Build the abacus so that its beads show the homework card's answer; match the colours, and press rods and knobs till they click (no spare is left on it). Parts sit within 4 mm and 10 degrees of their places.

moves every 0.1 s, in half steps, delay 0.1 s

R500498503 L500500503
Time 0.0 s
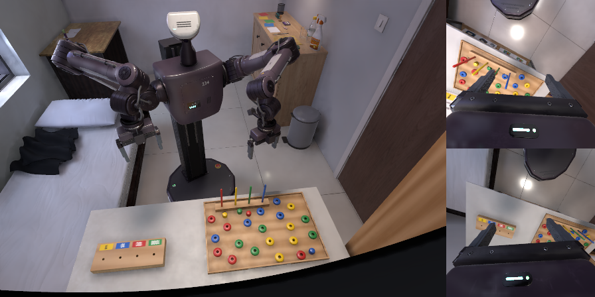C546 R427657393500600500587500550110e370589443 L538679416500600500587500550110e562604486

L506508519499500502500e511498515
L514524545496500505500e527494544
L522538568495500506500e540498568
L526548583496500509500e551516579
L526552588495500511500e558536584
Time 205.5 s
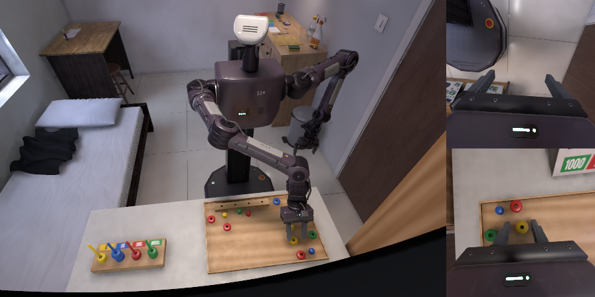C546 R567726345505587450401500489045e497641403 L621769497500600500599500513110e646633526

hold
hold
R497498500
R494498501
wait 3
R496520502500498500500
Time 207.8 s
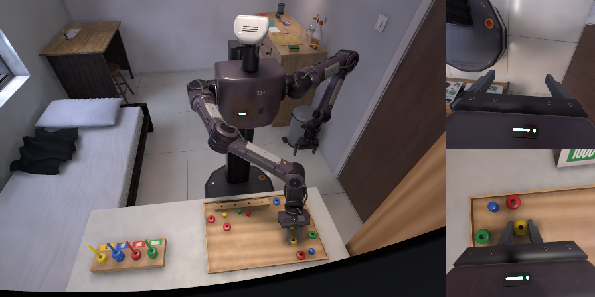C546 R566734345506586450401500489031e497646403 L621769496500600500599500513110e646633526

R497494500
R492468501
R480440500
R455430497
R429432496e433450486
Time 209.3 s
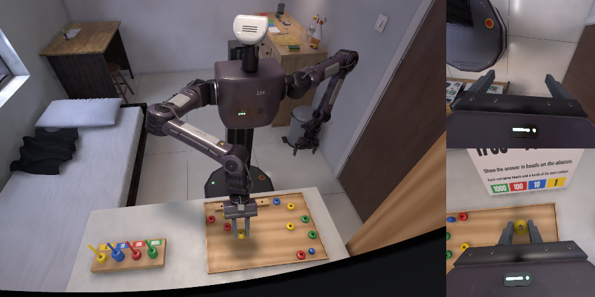C546 R508704339505586450401500489031e441625407 L621769496500600500599500513110e646633526

R399474493e428496542
R398472491e434498544
R398474491e438502544
R398474491e443506545
R400472492500502500500e450504545
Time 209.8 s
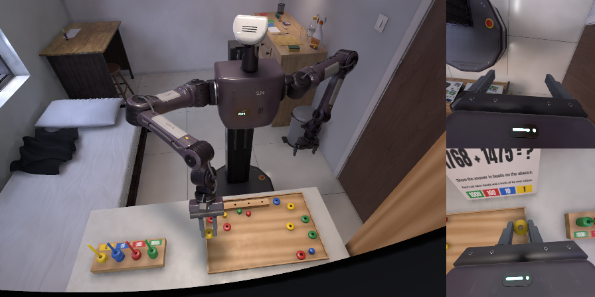C546 R483698336505587450401500489031e425625417 L620769497500600500599500512110e646633526

R399474493e456504544
R400474492
R398472491
R398474491
R400474492
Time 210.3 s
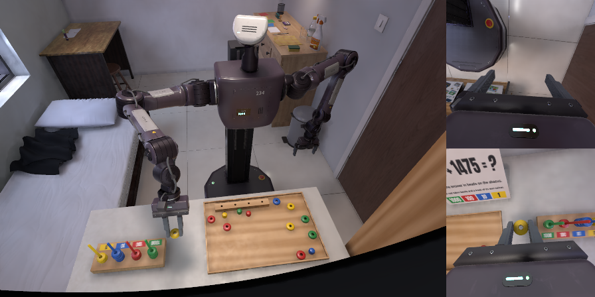C546 R455691333505587450401500490031e413627429 L620769497500600500599500513110e646633526

R400472492
R400472492
R399474493500502500500e491496516
R400476492e496494509
R400478492e498496506
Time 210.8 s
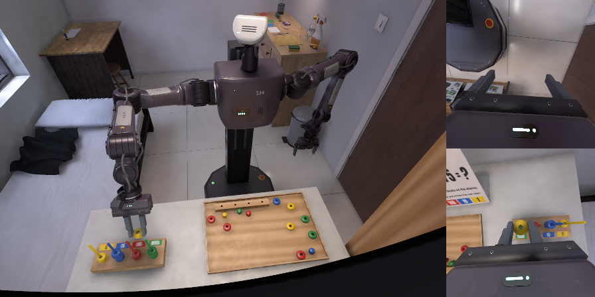C546 R424683330505587450400500490031e407629437 L620769496500600500599500513110e646633526

R399482493
R397486492
R398494491
R403508491
R411520493
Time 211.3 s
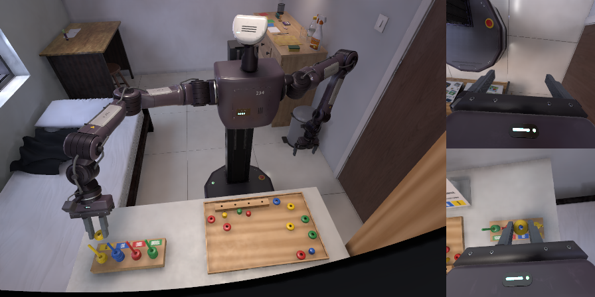C546 R396682327505587451400501490031e410628433 L620769496500600500599500512110e646633526

R434536496499502502500
R461544499
R484540501
R496530502
R502516501
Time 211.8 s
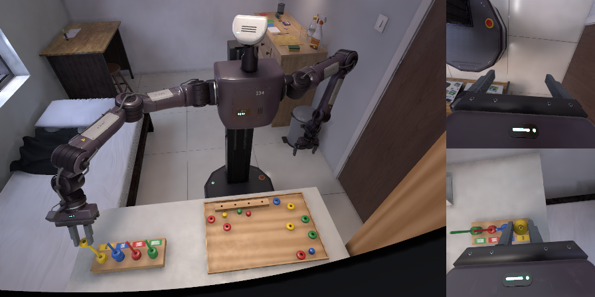C546 R386693326504587450400500491031e411632430 L620769496500600500599500512110e646633526

hold
hold
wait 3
R502498504
R505498504
hold
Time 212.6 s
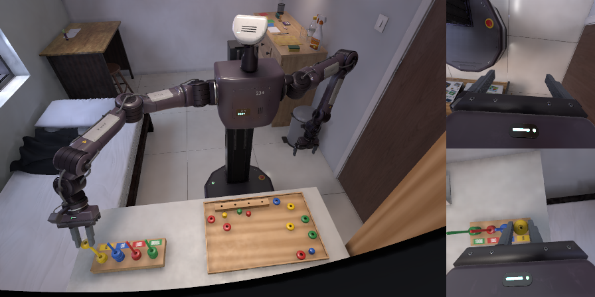C546 R386693326504587450400500491031e410632431 L620769496500600500599500512110e646633526

R502496504
hold
hold
R498508503
R495518504
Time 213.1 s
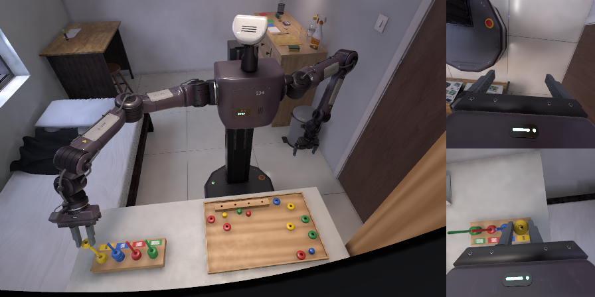C546 R386694326504587450400500491031e410632431 L620769496500600500599500512110e646633526

R496524502
R499526502
R500542503
R500560503
R500578503
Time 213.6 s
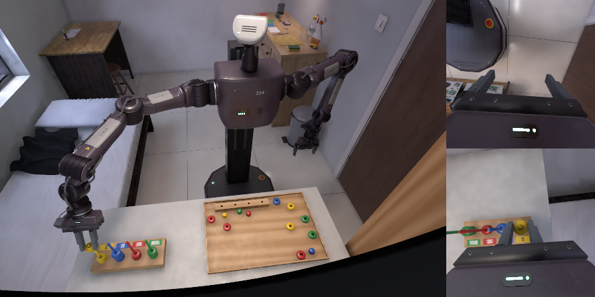C546 R386703326504587451400500491031e410635431 L620769497500600500599500513110e646633526

R500584503
R500568503
R500542503
R500518503
hold
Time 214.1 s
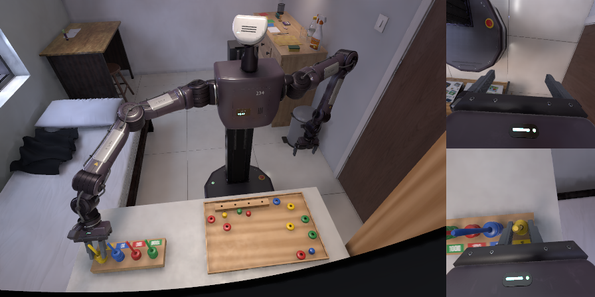C546 R386721326505587450400500491031e410643430 L620769496500600500599500512110e646633526

hold
R500496503500500500514
R500496503500500500505
hold
hold
R502498501
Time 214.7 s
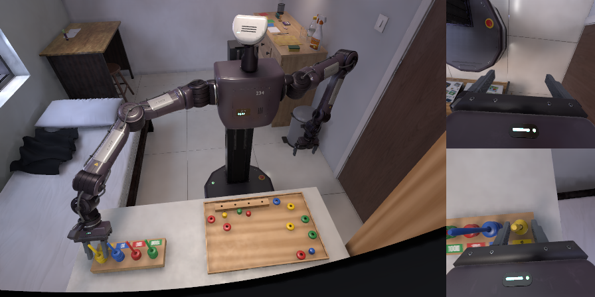C546 R385721326505587450400500491039e410642430 L620769496500600500599500512110e646633526

hold
R502492501
R500466503
R500436503e499472504
R502410504e503462502
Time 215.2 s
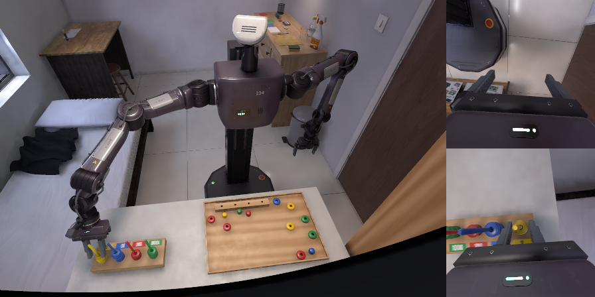C546 R385714326505587450400500491036e409639431 L620769496500600500599500512110e646633526

R503398502e503460502
R509398504
R520404510
R544424517
R566446525500502500500
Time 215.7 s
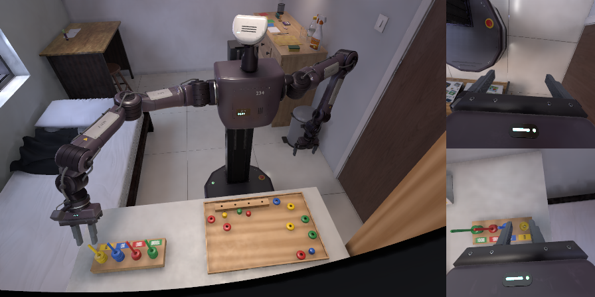C546 R390689328505586450400500491036e408630435 L620769496500600500599500513110e646633526

R584472534500504500500
R593492538
R598508539500502500500
R598516539501504498500
R599518537
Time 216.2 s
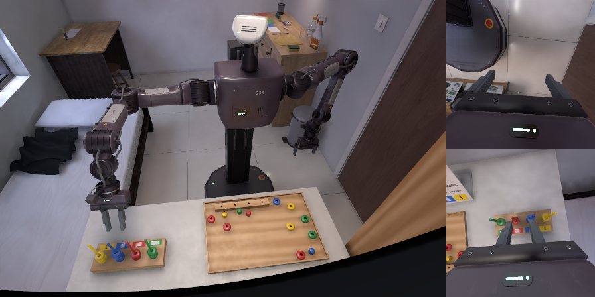C546 R415687338503586450400500495036e402634445 L620769497500600500599500513110e646633526

R598518539500502500500
R598520539500502500500e498498506
R596520538501504498500
R596518538
R597520540500502500500
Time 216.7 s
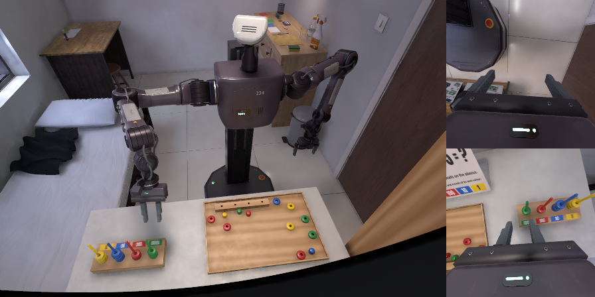C546 R442693348501587450400500498036e402634445 L620769497500600500599500512110e646634526

R595520539500502500500
R596520538501502498500
R598520539501504498500e528472454
R596518538e535470449
R595518539500502500500e544470443
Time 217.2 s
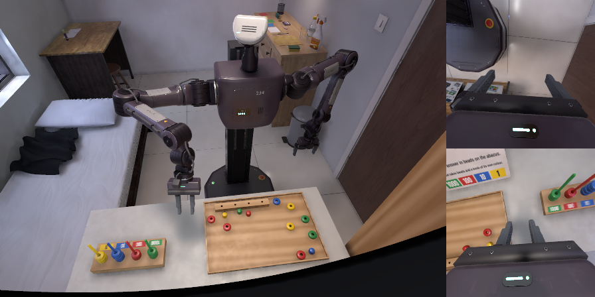C546 R466698358500587450400500500036e407630437 L620769496500600500599500513110e646633526

R597520540500504500500e554472435
R595518539e566472432
R595520539500502500500e578476430
R595522536500504500500e589476431
R592528537e601468439
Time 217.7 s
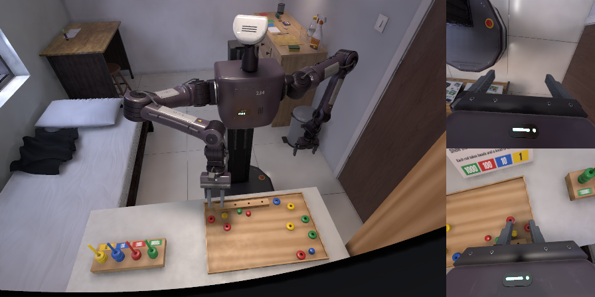C546 R496704369498586450400500504036e429621416 L621769496500600500599500513110e646633526

R586540535501502498500e605478447
R578552532501502498500
R557560524
R531562515498502499500
R511552508
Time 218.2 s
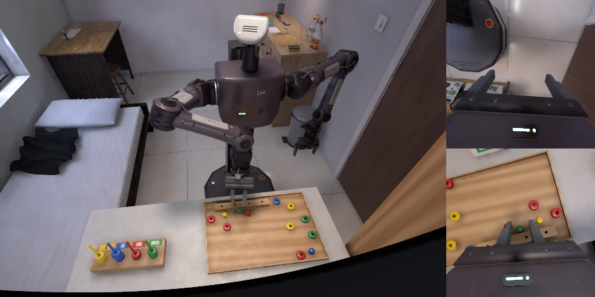C546 R514717376497587450400500505036e450621405 L621770496500600500599500512110e646633526

R502534504
R499516502
hold
hold
hold
R497498500
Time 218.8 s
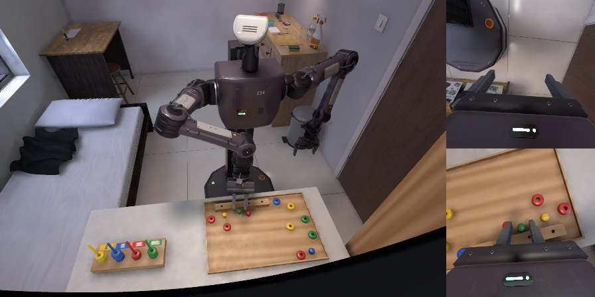C546 R515724377497586450400500506036e454626402 L621769497500600500599500513110e646633526

R497502500500500500494
R497518500
R499534502
R499536502
R497528500
R497514500
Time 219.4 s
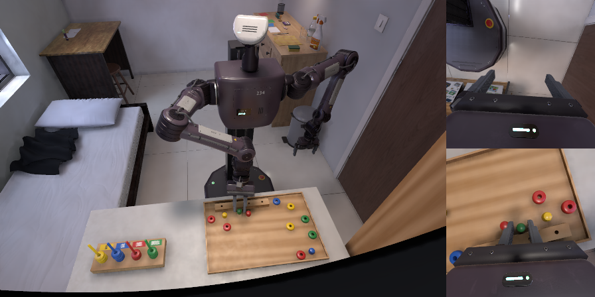C546 R515731376497586450400500506030e455631401 L621769496500600500599500512110e646633526

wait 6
R497500500
hold
hold
hold
R497498500503500500471
Re502494501
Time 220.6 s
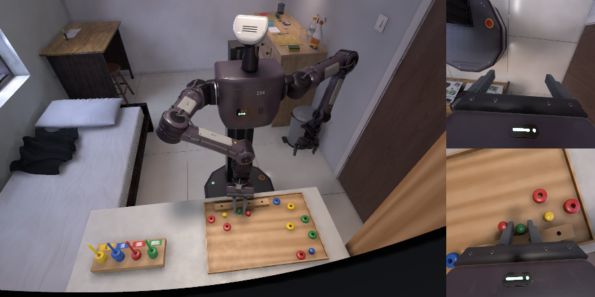C546 R514732376497586450400500506030e455631401 L621769496500600500599500512110e646633526

R499500502500500500500
hold
hold
hold
hold
